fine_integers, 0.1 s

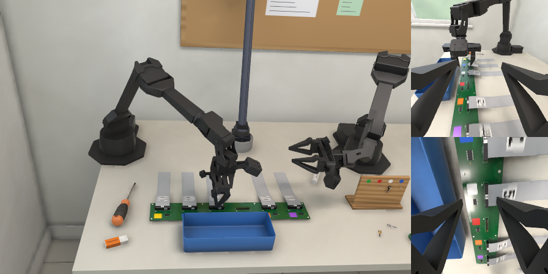R 398 -112 63, 0 -3 -100, -100 -5 0, 50. L 347 109 193, -8 -99 -10, -100 8 -2, 66. Camera 1265 -206 795, -86 5 -51, 2 100 6
39835,-11161,6283,22555,-21557,277,5000,34651,10855,19315,12113,-13423,11172,6600

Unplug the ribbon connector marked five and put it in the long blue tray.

39721,-11225,5947,22554,-21540,250,3290,34648,10861,19310,12117,-13422,11170,6600
